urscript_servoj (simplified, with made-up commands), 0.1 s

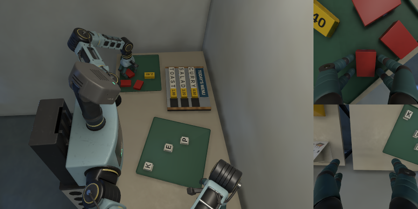R joints 121 60 -96 105 111 -106 -42, 427 -261 302, 0 0 -100, 0 100 0, 112, tips 19 -66 131, 19 66 131, -19 66 131, -19 -66 131. L joints 62 127 -101 100 103 -55 3, 142 634 24, 0 0 -100, -80 -59 0, 50, tips 19 33 131, 19 -33 131, -19 -34 131, -19 33 131. Torso joints 683. Base. Camera 225 -491 1162, 5 60 -80, 100 -8 0
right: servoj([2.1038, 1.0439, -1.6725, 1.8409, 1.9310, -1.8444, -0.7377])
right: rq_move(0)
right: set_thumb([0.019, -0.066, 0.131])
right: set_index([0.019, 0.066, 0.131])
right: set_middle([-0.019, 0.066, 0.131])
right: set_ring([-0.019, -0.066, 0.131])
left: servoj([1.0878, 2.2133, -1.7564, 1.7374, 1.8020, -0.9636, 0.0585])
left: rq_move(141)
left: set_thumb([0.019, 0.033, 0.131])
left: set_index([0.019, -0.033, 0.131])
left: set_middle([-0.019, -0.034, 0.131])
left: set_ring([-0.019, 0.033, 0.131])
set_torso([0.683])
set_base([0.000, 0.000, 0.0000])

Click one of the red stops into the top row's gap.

left: rq_move(168)
left: set_thumb([0.019, 0.026, 0.131])
left: set_index([0.019, -0.026, 0.131])
left: set_middle([-0.019, -0.026, 0.131])
left: set_ring([-0.019, 0.026, 0.131])
set_base([0.000, 0.000, 0.0001])
